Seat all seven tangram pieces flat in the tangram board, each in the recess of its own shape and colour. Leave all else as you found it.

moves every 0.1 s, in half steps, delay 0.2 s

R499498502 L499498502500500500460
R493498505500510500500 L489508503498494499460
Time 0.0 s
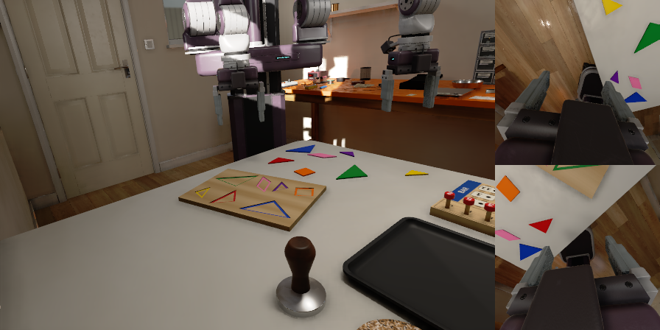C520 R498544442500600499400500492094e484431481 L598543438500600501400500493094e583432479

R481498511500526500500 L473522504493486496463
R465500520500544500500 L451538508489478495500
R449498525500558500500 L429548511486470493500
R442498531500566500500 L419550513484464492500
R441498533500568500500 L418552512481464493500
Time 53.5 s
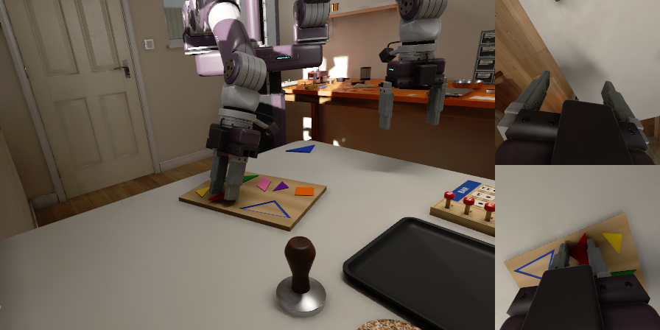C520 R488566383475594475429500571034e486478456 L586547413500600501400500493094e575448467

R502504505
R500500504501500498510
R498500504501500498504
R496498503500500500500
R498498504
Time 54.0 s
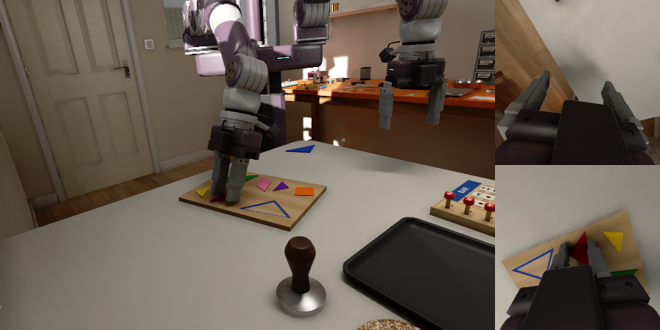C520 R489567384476594475429501571044e487479456 L587547413500600501400500493094e575448467

hold
R501498503
R500498500
R500496500
hold
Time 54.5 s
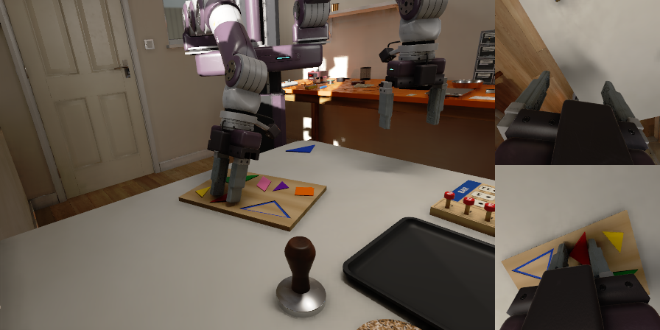C520 R489568383476594475429500571038e487480456 L587547413500600501400500493094e575448467

hold
R498496504
hold
hold
hold
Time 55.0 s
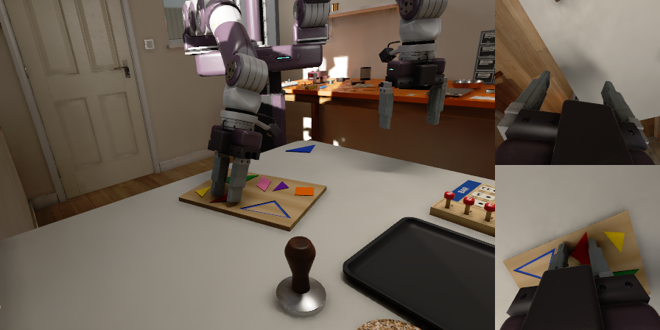C520 R489567383476594475429500571038e487480456 L586547413500600501400500493094e575448467

hold
R502486510
R507474517502502496526
R521468533501506494500
R533472553504510493500
R548482574505512491500
R559492586506512488500
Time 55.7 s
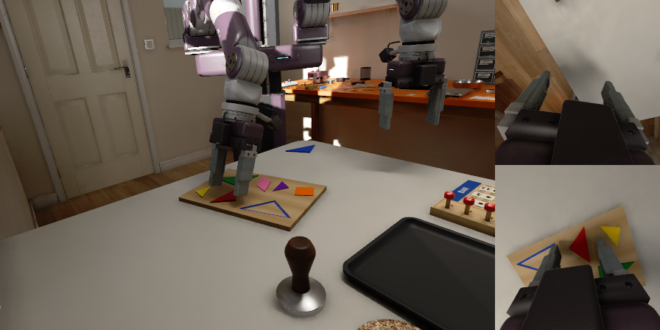C520 R492563388478595476431502573064e489467457 L586547413500600501400500493094e575448467

R563498593508514488500
R563500593508514488500
R562500594508514488500
R563500593508514488500
R564500594508514488500
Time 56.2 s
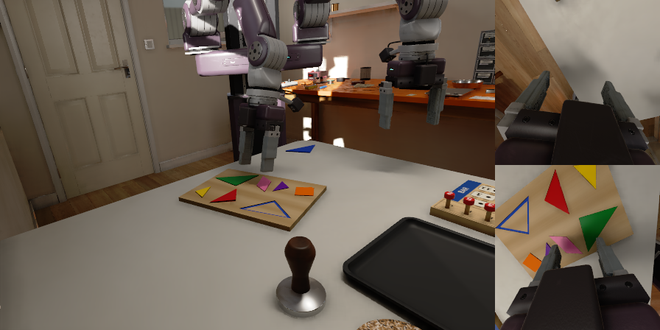C520 R508562410485597483440504580064e498453463 L587547413500600501400500493094e575448467

R564500595510514489500
R563500593510514489500
R563502593508514488500
R564504591507514490500
R562506590509514491500
